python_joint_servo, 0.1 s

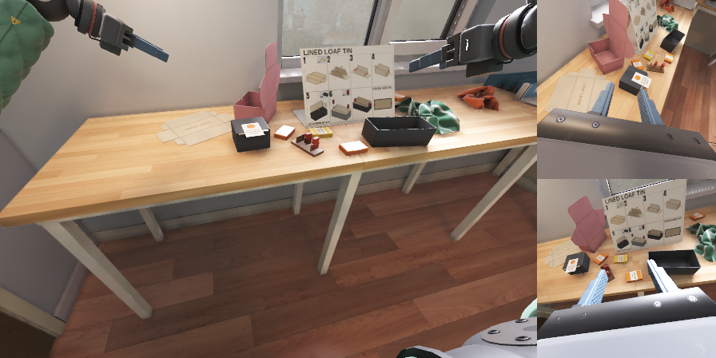R joints 18 68 31 140 -111 92 35, 536 -484 307, 88 1 -47, 2 -100 1, 70. L joints 76 38 -43 104 -86 73 -11, 804 79 307, 31 -77 -55, -94 -33 -5, 43. Torso joints 492. Base. Camera 141 -24 412, 74 -20 -64, -26 -97 0
right.servo_j([0.319, 1.191, 0.549, 2.450, -1.934, 1.613, 0.612])
right.gripper.move(0.070)
left.servo_j([1.325, 0.666, -0.748, 1.807, -1.496, 1.280, -0.193])
left.gripper.move(0.043)
torso.move(0.492)
base.move(0.000, 0.000, 0.000)

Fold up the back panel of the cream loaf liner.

right.servo_j([0.270, 1.168, 0.480, 2.408, -1.941, 1.541, 0.453])
right.gripper.move(0.030)
left.servo_j([1.354, 0.633, -0.807, 1.690, -1.515, 1.348, -0.251])
left.gripper.move(0.035)
